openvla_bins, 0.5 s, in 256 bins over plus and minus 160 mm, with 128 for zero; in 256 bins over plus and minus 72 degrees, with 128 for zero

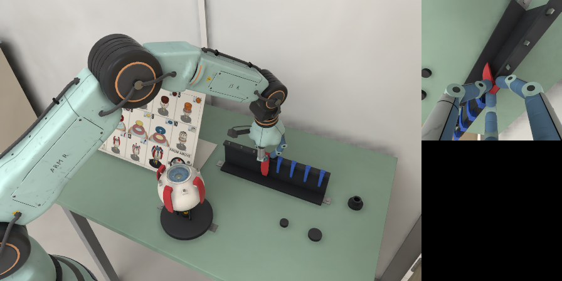R 159 40 999, 12 62 77, 42 -74 53, 11, tips 0 -8 145, 14 7 146, -15 7 146. Base. Camera 1646, -6 -72 -70

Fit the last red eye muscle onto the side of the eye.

127 119 119 120 125 132 0 128 128 128 128 128 128 128 128 128 128 128 128
